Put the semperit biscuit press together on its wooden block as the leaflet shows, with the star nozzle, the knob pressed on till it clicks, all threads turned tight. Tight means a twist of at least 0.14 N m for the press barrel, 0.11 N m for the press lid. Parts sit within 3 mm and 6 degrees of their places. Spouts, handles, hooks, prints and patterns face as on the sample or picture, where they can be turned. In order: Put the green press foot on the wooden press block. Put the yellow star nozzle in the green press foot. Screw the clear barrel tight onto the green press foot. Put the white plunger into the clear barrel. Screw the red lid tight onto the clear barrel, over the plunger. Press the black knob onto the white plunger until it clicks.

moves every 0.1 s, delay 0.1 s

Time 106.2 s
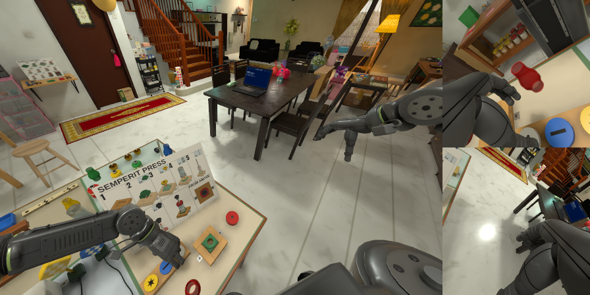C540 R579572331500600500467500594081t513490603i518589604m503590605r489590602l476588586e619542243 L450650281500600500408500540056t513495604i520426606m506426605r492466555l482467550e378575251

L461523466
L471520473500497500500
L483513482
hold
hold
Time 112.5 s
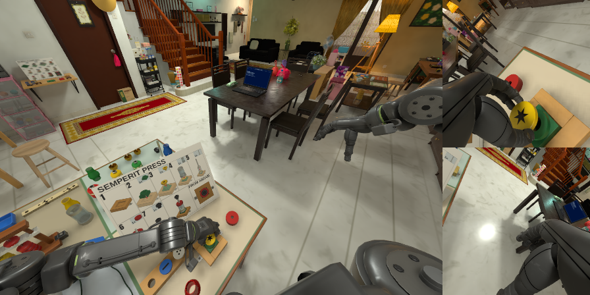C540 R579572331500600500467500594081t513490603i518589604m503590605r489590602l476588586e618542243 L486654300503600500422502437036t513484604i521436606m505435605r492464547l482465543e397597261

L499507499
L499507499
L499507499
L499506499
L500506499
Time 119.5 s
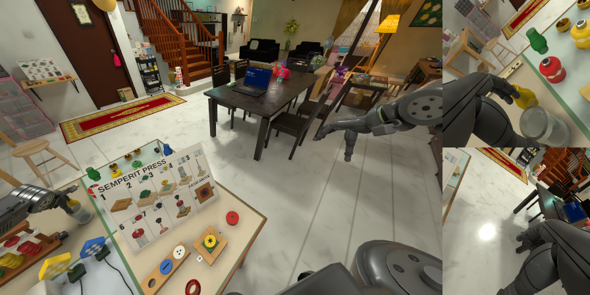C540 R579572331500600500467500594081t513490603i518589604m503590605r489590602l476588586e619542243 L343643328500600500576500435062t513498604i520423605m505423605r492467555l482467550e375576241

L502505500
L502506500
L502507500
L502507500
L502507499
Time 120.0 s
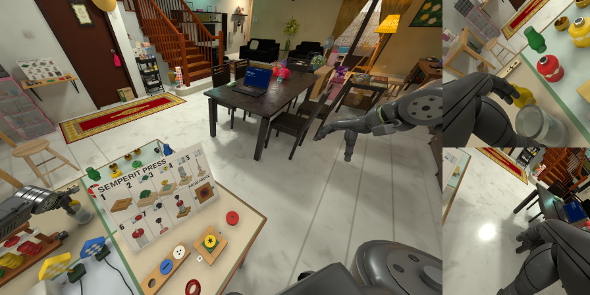C540 R579572331500600500467500594081t513490603i518589604m503590605r489590602l476588586e619542243 L344645328500600500576500435062t513498604i520423605m505423605r492467555l482467550e375577242

L501507499
L501507499
L501507499
L501507499
L500507499
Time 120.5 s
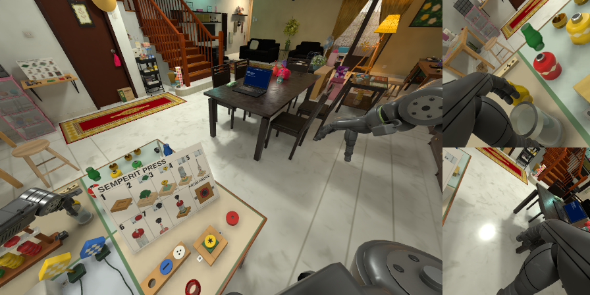C540 R579572331500600500467500594081t513490603i518589604m503590605r489590602l476588586e619542243 L344648328500600500576500435062t513498604i520423605m505423605r492467555l482467550e376579243

L500507499
L500507499
L500505499
hold
hold
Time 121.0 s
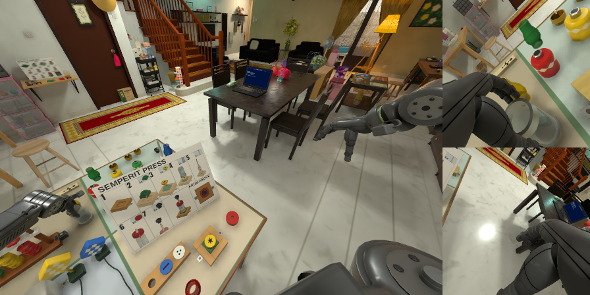C540 R579572331500600500467500594081t513490603i518589604m503590605r489590602l476588586e619542243 L344651328500600500576500435062t513498604i520423605m505423605r492467555l482467550e377580244

hold
Lt500496500i500505500m500504500
Lt500494500i500506500m500505500
Li500506500m500505500
Lt500495500i500506500m500505500
Lt500495500i500506500m500505500
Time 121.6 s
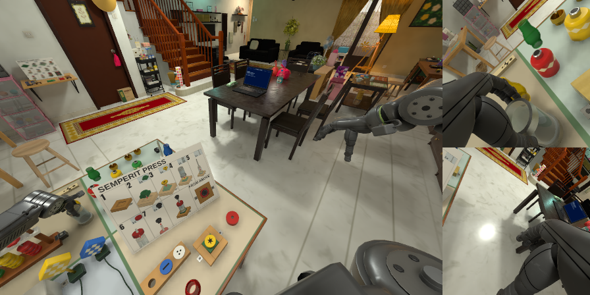C540 R579572331500600500467500594081t513490603i518589604m503590605r489590602l476588586e619542243 L344651328500600500576500435050t513492604i520430605m505429605r492467555l482467550e377580244

Lt500495500i500505500m500505500
Lt499500500i500505500m500504500
Lt500501500i500499500m500504500
Lt500493500i500502500m500502500
Lt501480497i499507499m500506499r500500498l500500498
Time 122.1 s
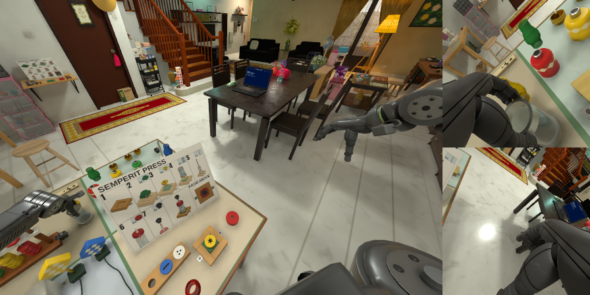C540 R579572331500600500467500594081t513490603i518589604m503590605r489590602l476588586e619542243 L344651328500600500576500435044t513491605i520434605m505434605r492467555l482467550e377580244

Lt502470493i499514498m500511497
Lt503470492i499515497m500513496r500500497
Lt503470492i498518497m500516496l501500498
Lr500500498
L500497499r500500498l501500498
L500489499t503469491r500500498l500500498
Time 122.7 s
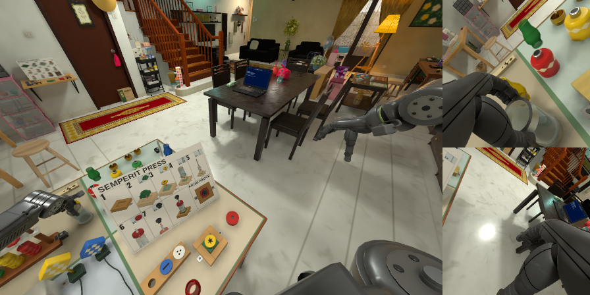C540 R579572331500600500467500594081t513490603i518589604m503590605r489590602l476588586e619542243 L344651328500600500576500435040t513488605i520435605m505435605r492467552l483467547e377580244

L501477499
L503460500500501500500r499500498l500500498
L506447500
L514438503500503500500
L521435505500504500500r500499499l500499499e492475491
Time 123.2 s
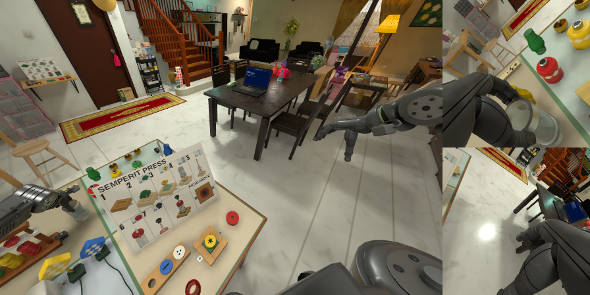C540 R579572331500600500467500594081t513490603i518589604m503590605r489590602l476588586e619542243 L345638329500600500575500434040t513488605i520435606m505435605r492467549l482467544e374574240

L528435507500505500500e494475496
L531435509500505500500e496476500
L534436509500505500500e498478505
L535437510499504499500r500499499l500499499e500478508
L536437510499504499500e501476510
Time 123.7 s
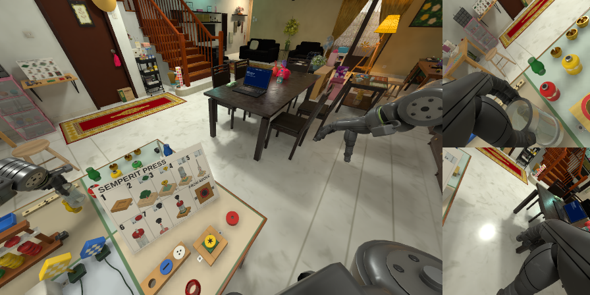C540 R579572331500600500467500594081t513490603i518589604m503590605r489590602l476588586e619542243 L357613332499600500571501430040t513488605i520435606m505435605r492466548l482466543e372565239

Re500501501 L537438510500504499500e503470513
L539438509500504500500e504463512
L541439507500504500500e506455513
L546445503500504500500t502469491r500499499e507453509
L551451498500505500500e509453508
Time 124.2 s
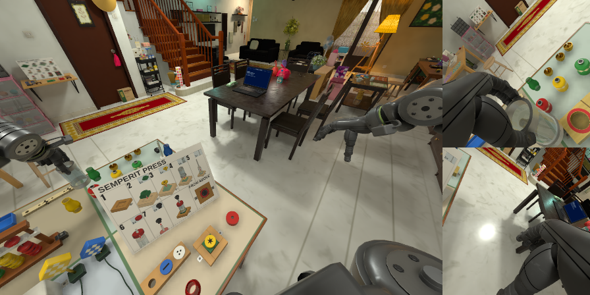C540 R579572331500600500467500594081t513490603i518589604m503590605r489590602l476588586e619542243 L372589336500600500567500426040t513488605i520435606m505435605r492465547l482465543e373550244

L558459494500505500500e510454504
L562468490499505500500e512455504
L566479486499506499500e514456503
L567488483499506499500e516456502
L566496481500506499500e519456503
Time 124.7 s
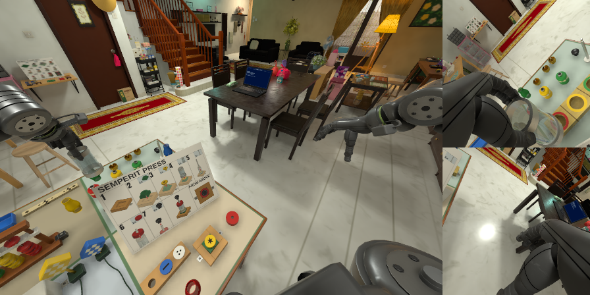C540 R579572331500600500467500594081t513490603i518589604m503590605r489590602l476588586e619542243 L396575333499600500561501421040t513488605i520435606m505435605r492464547l482465543e378532245

L563500481500505499500e522457505
L552503483499504499500e522463505
L540503487499503499500e520471505
L523502492e514482504
L511501495
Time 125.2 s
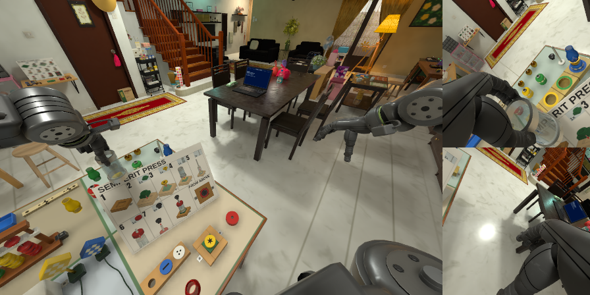C540 R579572331500600500467500594081t513490603i518589604m503590605r489590602l476588586e618542243 L417575326500600500557500418040t513488605i520435606m505435605r492464547l482465543e385518247

hold
hold
hold
hold
B500499501
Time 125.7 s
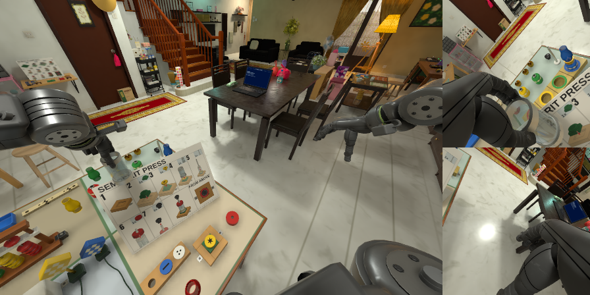C540 R579572331500600500467500594081t513490603i518589604m503590605r489590602l476588586e619541243 L419575326500600500556500417040t513488605i520435606m505435605r492464547l482465543e386517247

B499495505
B497490510
B495485516
B494481521
B493476526
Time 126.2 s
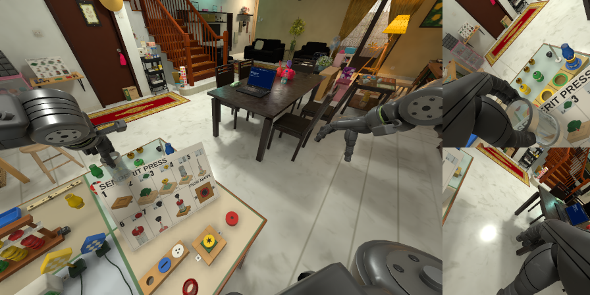C540 R579572331500600500467500594081t513490603i518589604m503590605r489590602l476588586e619541243 L419575326500600500556500417040t513488605i520435606m505435605r492464547l482465543e387517247

B492472531
B491467536
B490463540
B489459544
B488455548
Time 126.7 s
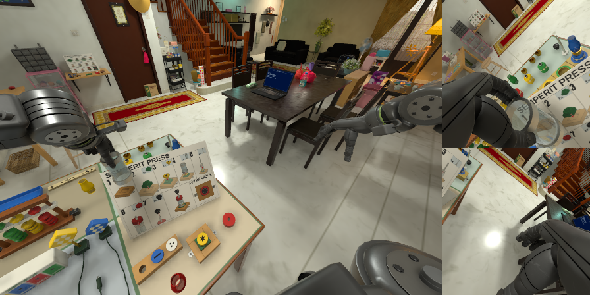C540 R579572331500600500467500594081t513490603i518589604m503590605r489590602l476588586e619541243 L419575326500600500556500417040t513488605i520435606m505435605r492464547l482465543e387517247

B488451552
B487448556
L501499500 B486445559
B485442562
B485440565
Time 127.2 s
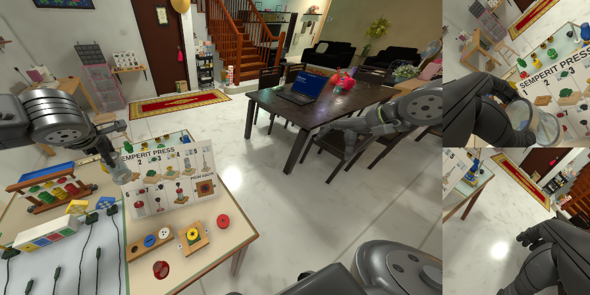C540 R579572331500600500467500594081t513490603i518589604m503590605r489590602l476588586e616542240 L419575326500600500556500417040t513488605i520435606m505435605r492464547l482465543e384517250

B485438567
B485436569
B484434571
B484432572
B483432573
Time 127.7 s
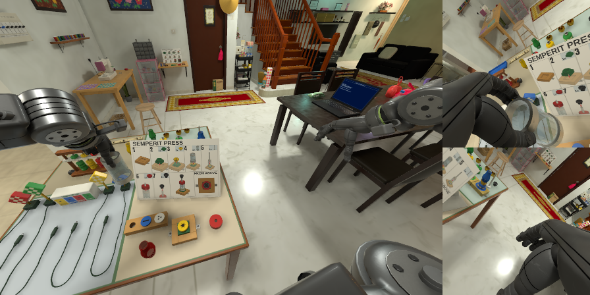C540 R579572331500600500467500594081t513490603i518589604m503590605r489590602l476588586e619542243 L419575326500600500556500417040t513488605i520435606m505435605r492464547l482465543e386517247

B483432573
B484431574
B484431573
B484432573
B484434572
